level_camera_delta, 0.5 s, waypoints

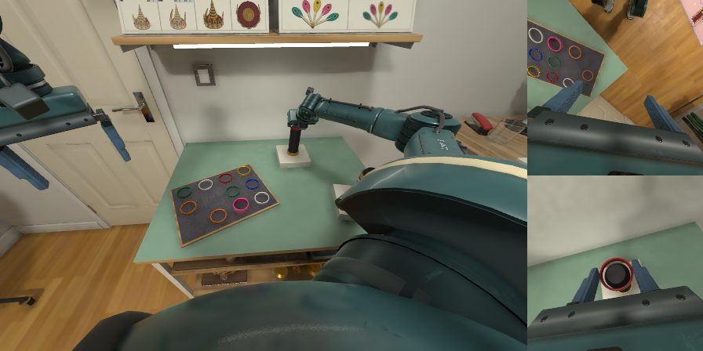R 146 360 718, -4 67 74, 100 1 4, 58. L -317 201 239, 0 100 0, -78 0 -62, 110. Base. Head -38 43. Camera 1352, 0 68 73, 100 0 0

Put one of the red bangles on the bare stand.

R499583501500500500496 B500500500
